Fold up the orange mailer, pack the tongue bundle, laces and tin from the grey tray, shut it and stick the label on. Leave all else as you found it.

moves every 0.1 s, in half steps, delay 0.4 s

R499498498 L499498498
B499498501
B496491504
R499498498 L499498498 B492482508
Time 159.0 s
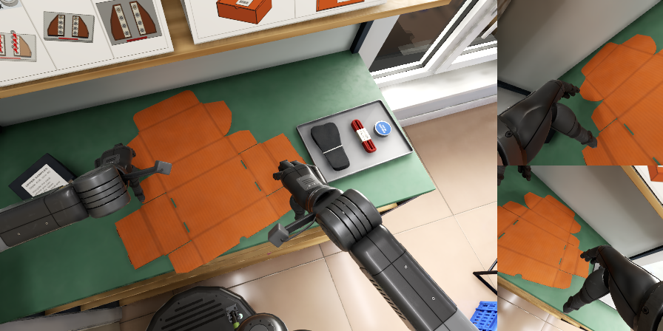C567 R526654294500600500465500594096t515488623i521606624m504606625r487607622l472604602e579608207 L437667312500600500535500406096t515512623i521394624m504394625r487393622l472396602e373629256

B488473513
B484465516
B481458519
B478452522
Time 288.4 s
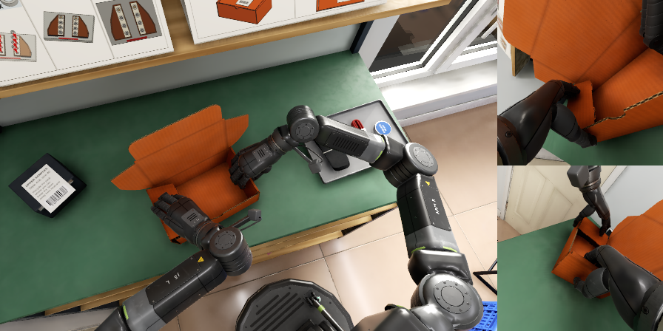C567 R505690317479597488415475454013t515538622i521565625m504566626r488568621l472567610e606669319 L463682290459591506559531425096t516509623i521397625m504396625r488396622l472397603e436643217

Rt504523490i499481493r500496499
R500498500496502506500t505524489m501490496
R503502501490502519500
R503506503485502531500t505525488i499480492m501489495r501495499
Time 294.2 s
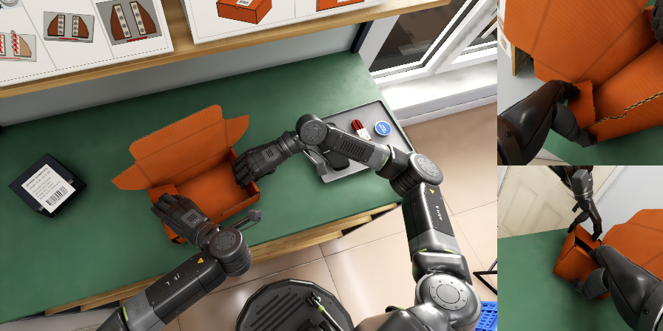C567 R505692317459589480422455458013t515536623i521564624m505563624r488564622l473576609e613677316 L463682290459591506559531426096t517509623i521397625m505396625r488396622l472397603e436643218

Lt499496501
hold
hold
Lt500496501
hold
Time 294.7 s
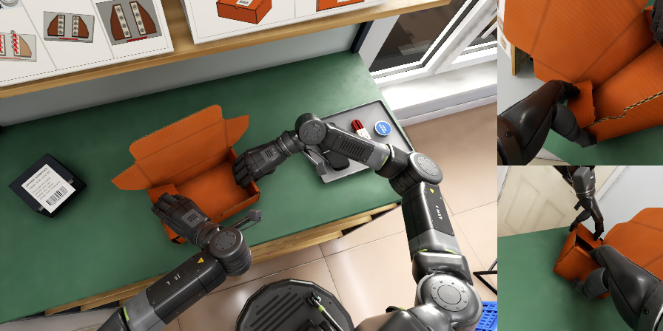C567 R505693317461590481421457457012t515537622i521564624m504563624r488565622l473576609e612676316 L463682290459591506559531426096t515509623i521397625m504396625r488396622l472397603e436644218

hold
R501544502497502497500
R499548503500502494500 Lm499524502
hold
hold
R501546502495500498500 L487532494
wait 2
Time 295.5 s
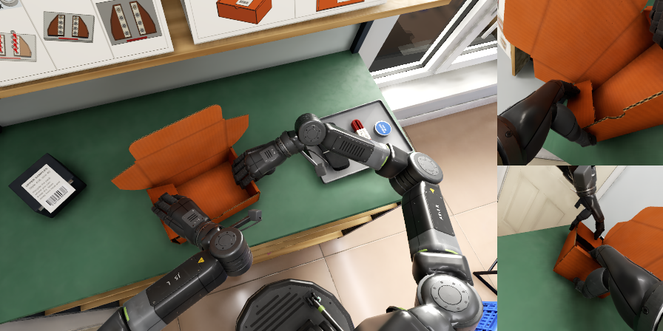C567 R505693317463591483420459456011t515537622i521564624m504564624r488565622l473576609e612676316 L463682290459591506559531425096t515509623i521397625m504395625r488396622l472397603e436644218

Lm500525502
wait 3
R499550503496500495500
R499552503497500492500
R499552503497500492500
Rt502513495i499489497m500495499l500498501 Lm500526501
hold
hold
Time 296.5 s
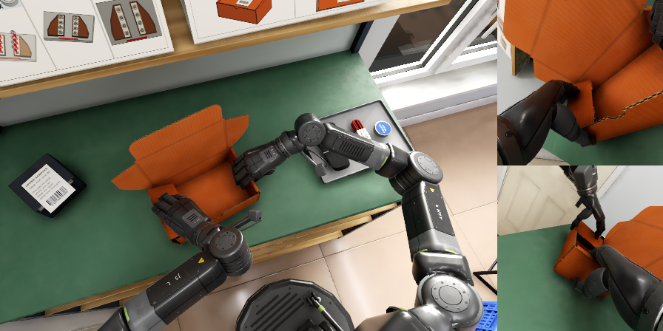C567 R505693317464592484419460456011t515538622i521564624m504564624r488565622l473576609e611675317 L463683290459591506559531425096t515509623i521397625m504395625r488396622l472397603e436644218

Rl500498500
hold
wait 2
R503526501489500506500 Lm500526502
R505506502485500512500t502511497i500490498m500496499r500497499l501497501
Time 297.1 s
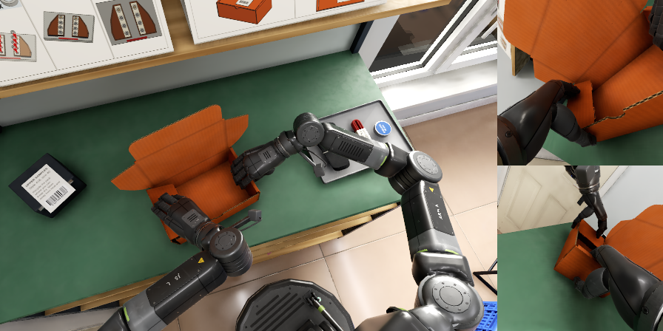C567 R505694317466593485419463455010t515539621i520563624m504564625r488565622l472578609e610675317 L463683290459591506559531426096t515509623i521397625m504396625r488396622l472397603e436644218

R503494501489500506500 Lm500526502
R503484501499500496500t502511497i500491498
R501482502500502494500m500498499l500499500 L488530491t500495501
R501484502499502498500i500494499
R503492501494502508500i500495499e514500497 Lm501523502
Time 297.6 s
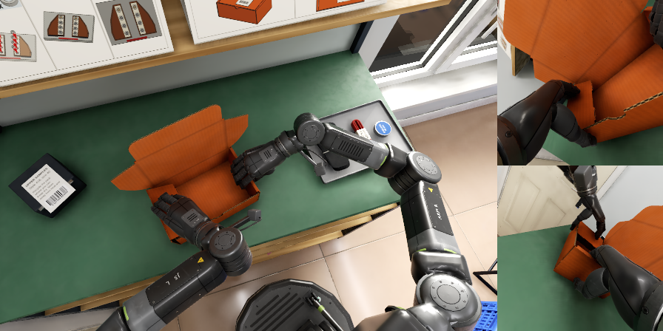C567 R505693317464591482420459456011t514537622i520563624m504563625r488564622l472578609e611676316 L463682290459591506559532426096t515510623i521397625m504397625r488396622l472397603e436644218

R505496502488500519500l500498500 L490530491
R506500504485500524500 Lt501495501m501522502
R506502506486500526500m500499499
R506506506488502521500t504514495m500499500 Lm500521502
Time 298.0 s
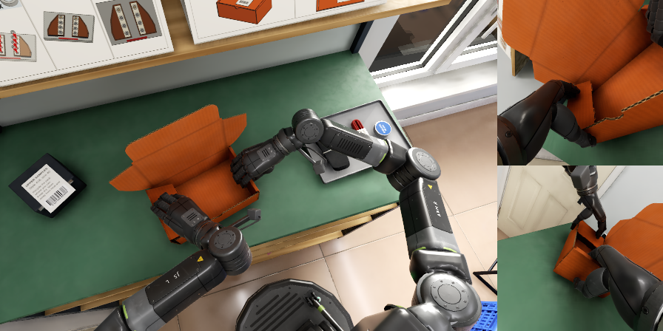C567 R505691317469594484417465456008t514538622i521561624m504561624r488563621l472578609e610673318 L462682290459591506559531426096t515510623i521397625m503398625r488396622l472397603e436643218

R506510506491502516500m500499500r500499500
R506514506
R506518506 Lm499520502
R506522504497502503500t503514496i500490498m500497499r500497499
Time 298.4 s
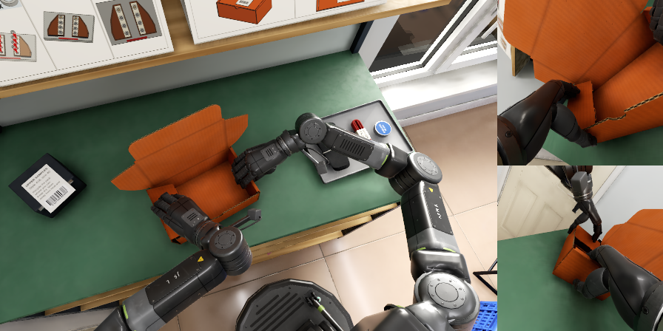C567 R505692317458588477423452458013t514534623i521563624m504562624r488564621l472577609e612676316 L463682290459591506559531426096t516510623i521397625m505398625r488396622l472397603e436643218

R506526504498502501500 Lm499520502
R504530505499500498500
R503534503499500498500 Lm499519502
R503538503499500496500 Lt499495501
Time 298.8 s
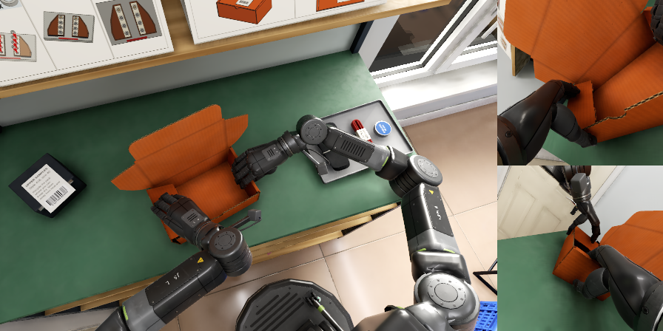C567 R505692317456587477424450459015t514534623i521565625m504563625r488565622l472578609e613678315 L463682290459591506559531425096t516510623i521397625m505398625r488396622l472397603e436643218

R503542503501500496500
R503542503499500496500 Lm499519502
Lm498519502
L487532494
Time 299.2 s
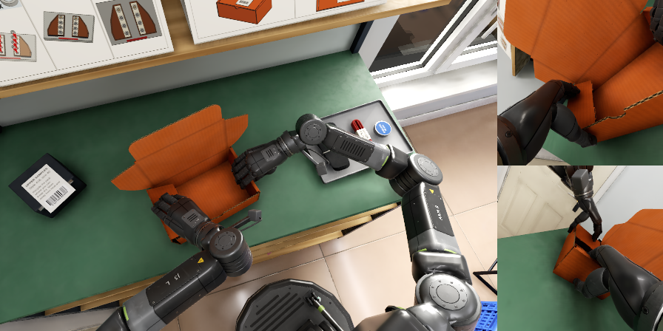C567 R505692317459589480422455458013t514536623i521565625m504563625r488564621l472578609e612677316 L463682290459591506559531425096t516509623i521397625m505397626r488396622l472397603e436644218

hold
Lm499519502
L487530494m499519502
hold
hold
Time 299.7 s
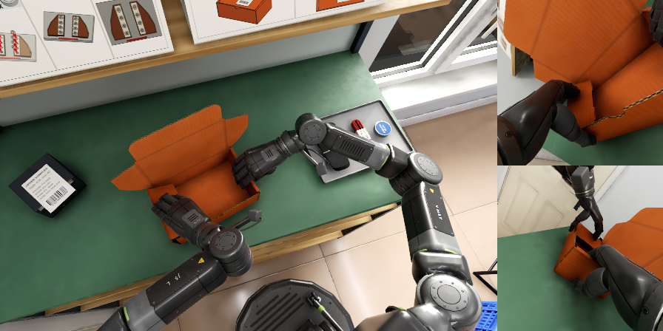C567 R505693317461590481421457457012t514537623i521565625m504563625r488565622l472578609e612676316 L463682290459591506559531425096t515508623i521397625m504397626r488396622l472397603e436644218

hold
R501544502499500496500
R500548500500500494500
R500548500
hold
R501548502497500497500 Lm499519501
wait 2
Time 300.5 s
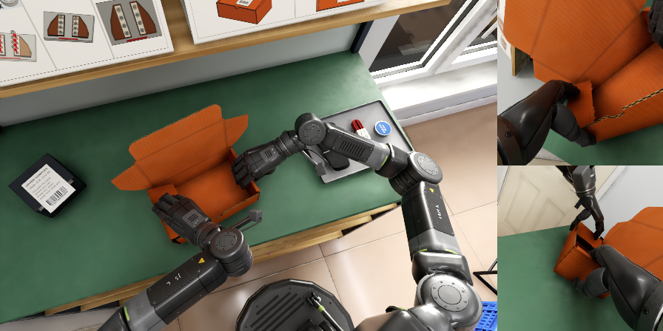C567 R505693317463591482420459456011t514537622i521564625m504563625r488565622l472578609e611676316 L463683290459591506559531425096t515508623i521397625m504396625r488396622l472397603e436644218

R501546502 L487530494m499519502
hold
hold
hold
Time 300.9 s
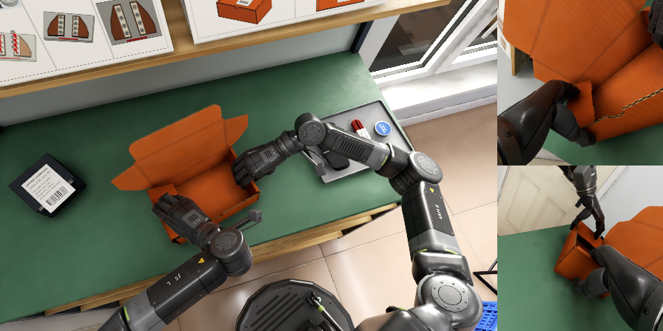C567 R505693317463591483420460456011t515538622i521564625m504563625r488565622l472578609e611676316 L463683290459591506559531425096t515508623i521397625m504396625r488396622l472397603e436644218

hold
R500550500496500495500 Lt501497501
R498552501497500492500
R499552503497500492500
R501552502 L485532495m499520503
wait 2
Lt501497500
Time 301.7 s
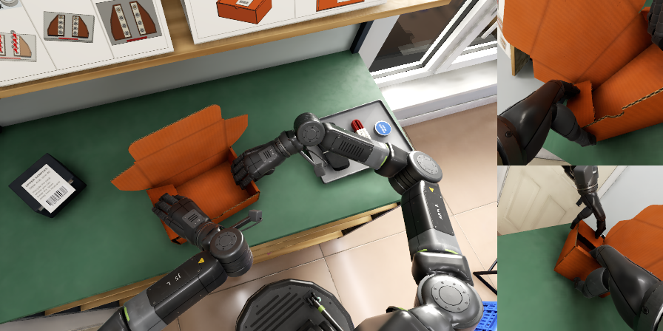C567 R505693317465592484419462456010t515538622i521564625m504564625r488565622l472578609e611675317 L463683290459591506559531425096t515508623i521397625m504396625r488396622l472397603e436644218

hold
hold
Lt501498500m500520503
hold
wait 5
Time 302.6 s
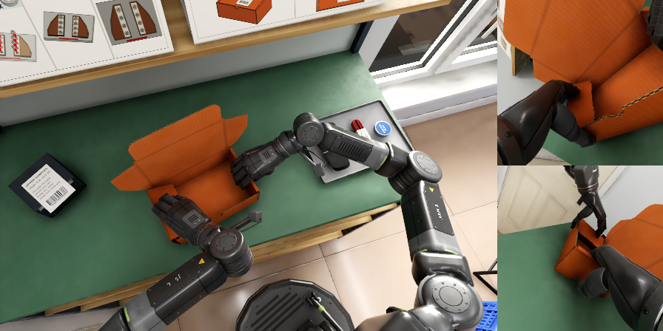C567 R505693317466593485419463456010t515538622i521564625m504564625r488565622l472578609e610675317 L463683290459591506559532425096t516508623i521397625m504396625r488396622l472397603e436644218

hold
hold
hold
hold
Lm499521503
hold
hold
hold
hold
Lm500521502
hold
hold
L488532496
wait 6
Lm499520502
hold
hold
hold
Lt502498501
hold
Lm500520501
hold
hold
hold
hold
Lm500520502
hold
hold
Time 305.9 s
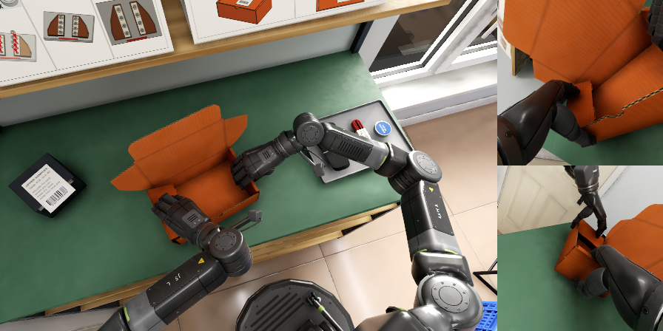C567 R505693317466593485419463456010t515538622i521564625m504564625r488565622l472578609e610675317 L463683290459591506559531425096t516509623i521397625m504396625r488396622l472397603e436644218

Lm499520502
Lm499520503
hold
hold
hold
hold
hold
hold
Lm500520503
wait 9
R500522500491500503500
R499498498488500508500t502507498i499492499m500497499r500498499e511504496
R497486497495500498500t502506498i499493499m500498499
R495478498507500483500t502506498i500495499m500499499r500499500
R493478498511500477500t502506498i500497499m500500499 L488530491
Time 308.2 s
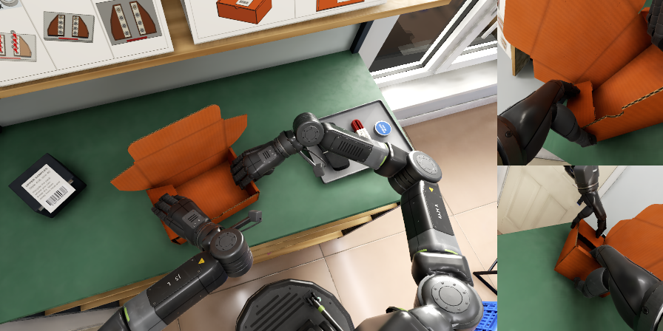C567 R505693317466593485418463456010t515538622i521564625m504564625r488565622l472578609e610675317 L463683290459591506559532426096t516508623i521397625m504396625r488396622l472397603e436644218

R492488496511500477500t502506498i500497499m500499499 Lm502518502
R492496496511500477500m500499500r500499500 Lm502518502
R492498496511500477500t501504499l500499500 Lm503518502
R492500494514500474500 Lt503497500
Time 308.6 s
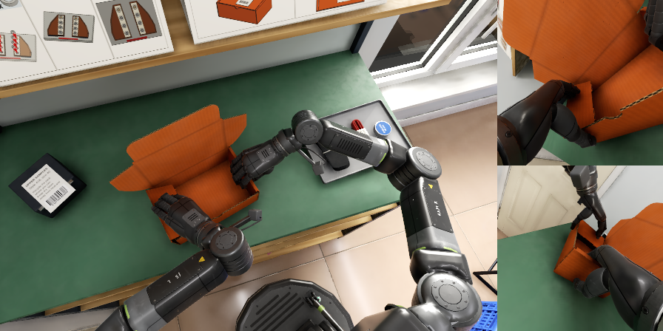C567 R505691317471595485417468455009t514537622i521561625m504562624r488564621l472576609e609671318 L463683290459591506559532426096t515509623i521397625m502397625r488396622l472397603e436644218

R490500495516500469500r500499500
R490500495518500466500l500499500 L492530494t503497501m503517502
R490502495518500468500 Lt503497501m504517502
R493502498512500479500i500499500r500499500
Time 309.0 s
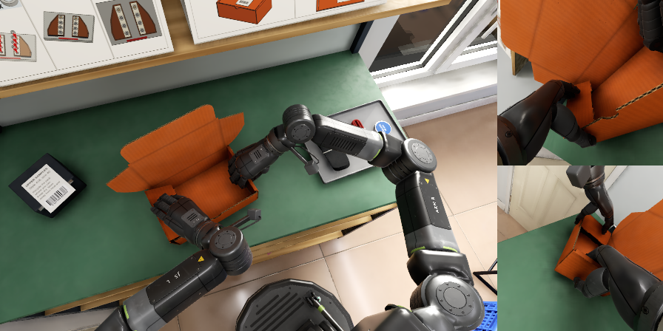C567 R505689317488599493413486453007t515538622i521560624m504561624r488563621l472576609e603665321 L462683290459591505560531426096t515509623i521397625m502397625r488396622l472397603e436644218

Rl500499500 Lt503496501
hold
Lm504516502
Rr500499500l500499500
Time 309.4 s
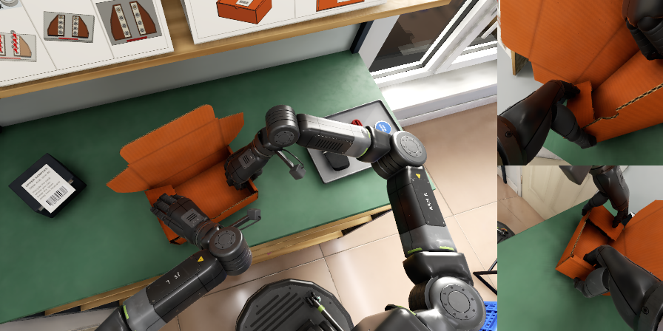C567 R504689316510599505412511453007t514538622i521559624m504561624r488562621l472575609e593659322 L462683290459591505560531426096t515510622i521397625m502397625r488396622l472397603e436644218

Rm500499500 Lm502515502
Lm501514502
R493504498l500499500 Lm500513503
L491528493m500512503
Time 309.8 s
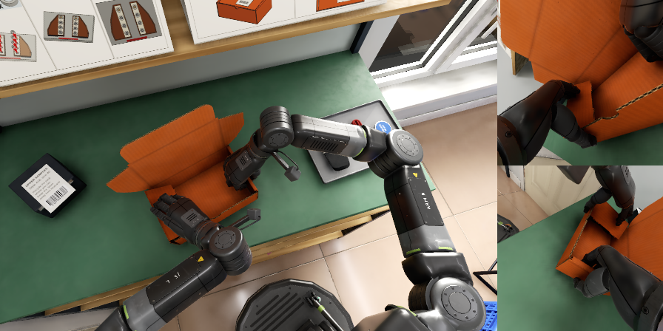C567 R504689316514599507413515453007t515538622i521559624m504561624r488561621l472574609e591658322 L462683290459591505560531426096t516509622i521397625m504398625r488396622l472397603e436644218

Rt500505499r500499500
Lm499512502
Lm499511502
Rm500499500
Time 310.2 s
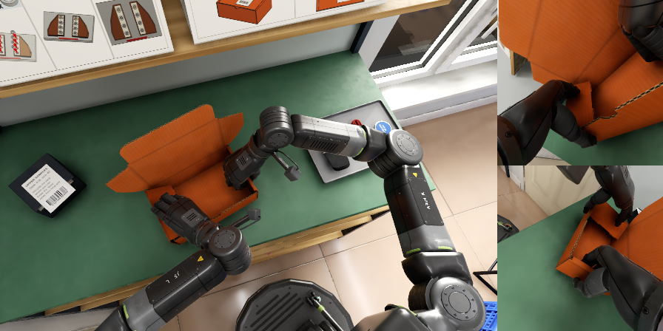C567 R504689317514599507413515453007t515538622i521559624m504561624r488561621l472573609e591658322 L462683290460591505560530426096t516509623i521397625m506399625r488396622l472397603e436644218

Rt501506498i500498500l500499500 L491528493
Lm499511503
hold
Rt502516494i500493498m500496499r500498499l500499500 Lm499511503
Rt504527487i499486495m500493497r500496499l500498500 L489528493m499511502
Rt504531483i499483493m500491496r500495498
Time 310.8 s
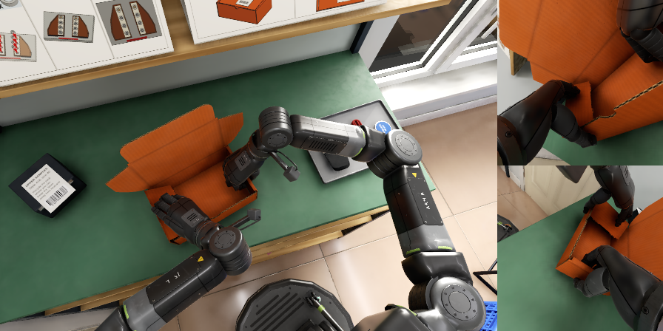C567 R504690316514599507413515453007t514538623i521559625m504560624r488561622l472572609e590658322 L463683290460591505559531426096t516509623i521397625m505398625r488396622l472397603e436644217

Rt504531483i499482493m500491496l500498500 Lm500511502
Rl500498500
Rm501490496l500498500
Rl500498500
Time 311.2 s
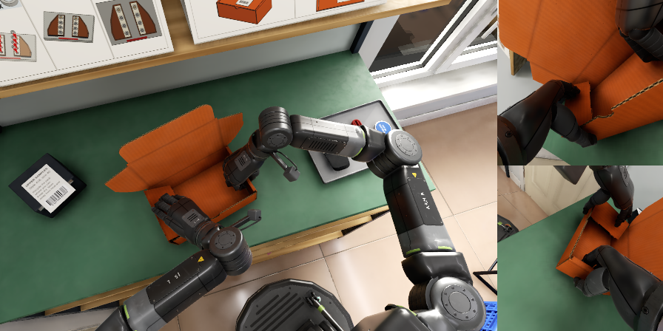C567 R504690316513599507413515453004t514540622i521559625m504560624r487560622l472571609e590658322 L463684290459591505559531426096t517508623i521397625m504396625r488396622l472397603e436644218

hold
Ri499482492l500498500
Lr499501500
Lt501498500
Rl500498500
R500500500500500500500 L490526491
R503500501494500513500 Lm501510503r500501500
R505500502486500526500l500498500
R508500504482500532500e556530495 Lt500498501
R506500504482502532500 L489526493
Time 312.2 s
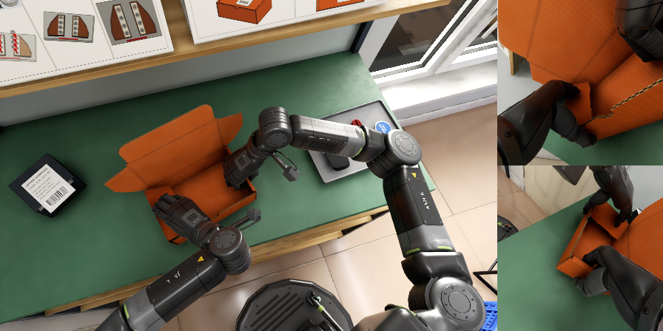C567 R503690316513599507413515453004t514540622i522558625m504560624r487560621l472566609e590658322 L463684290459591505559530425096t517508623i521397625m504396625r487395622l472397603e436644218

R505500502482502534500t504528485r501494498l500498500 L489526493
R505502502482500534500
R504500505488502521500 Lm500511502
R502494506493504511500 Lr499502501
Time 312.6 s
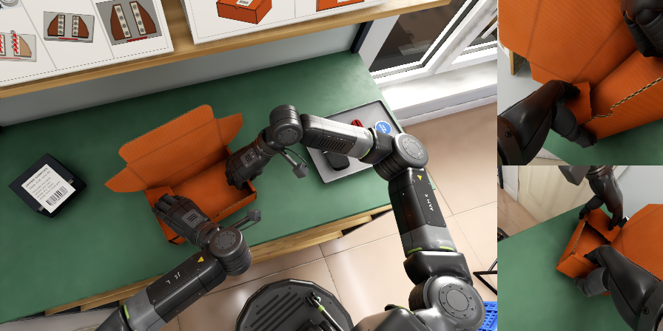C567 R504690317498600499412498452003t514542622i522559625m504560625r487561622l472564609e597662322 L463684290459591505559531426096t517508623i521397625m504396625r487395621l472397603e436644218

R500490506
Lr498503501
hold
Lm499511501
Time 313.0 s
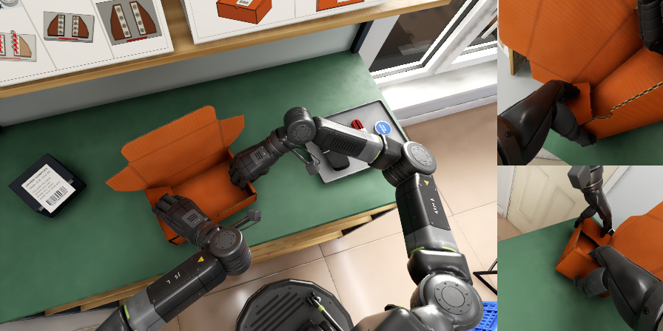C567 R504691316480597489415477452003t515541622i522559625m504560625r487561622l472566609e605669320 L463684290459591505559531425096t516507623i521397625m505396626r488395621l472397603e436644218

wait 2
Lm499511501r498503502
hold
Lr498504502
Lm499511501
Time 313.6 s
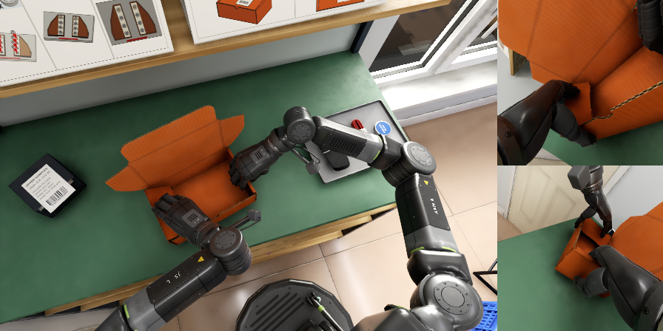C567 R504691316480597489415477452003t515541622i522559625m504560625r487561622l472566609e605669320 L463684290459591505559531425096t516508623i521397625m504396625r488395621l472397603e436644218

Lm499511501
hold
Ri498481491m500489494r501494498l501495499
Lr499505502
hold
Rl500498500
hold
Lr499506502
Rt503527486i498480491
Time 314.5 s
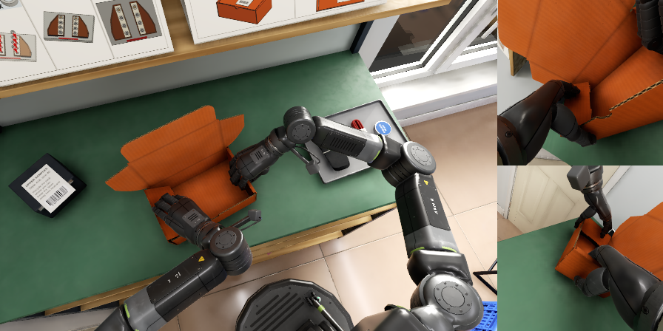C567 R504691316480597489415477452003t515541622i522559625m503560625r488561622l473565609e605669320 L463684290459591505559531425095t516507623i521397625m504397625r487395621l472397603e436644218

Lm499510501
hold
hold
Lr499507502
Lm498509501
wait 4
Lr499508503
hold
Lm499508501
Lr500508502
hold
Lr500509502
Lm499507502
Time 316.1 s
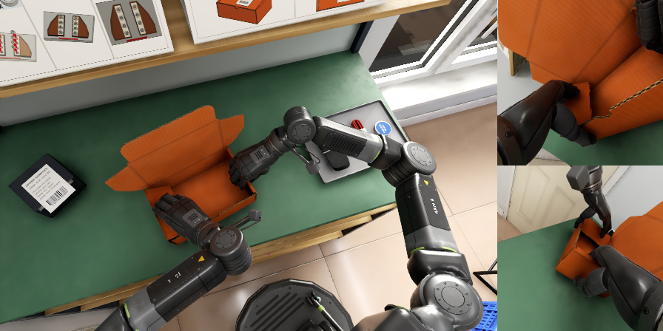C567 R504691316480597488415477452003t514541622i521559625m503560625r488561622l473566609e605669320 L463684290459591505559531425095t516507623i521397625m504397625r487395622l472397603e436644218

Rt502527486m502488493l499497500
hold
R502496506494506513500 Lm499506501
R505498507486506526500 Lr500509502
R507504508479506537500 Lm498505501
